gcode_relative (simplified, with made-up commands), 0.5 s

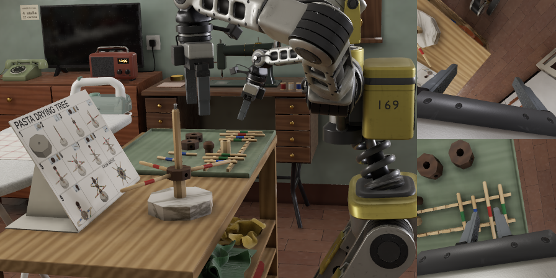R 397 -674 891, 37 0 -93, 1 -100 1, 29. L 300 345 1135, 0 0 -100, -42 91 0, 110. Base. Camera -19 1634 1391, 22 -95 -24, -98 -22 -4

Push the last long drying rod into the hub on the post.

T1 G91 G1 X2.1 Y-2.5 Z-19.5 A0.2 B-0.1 C-0.8 S28.7
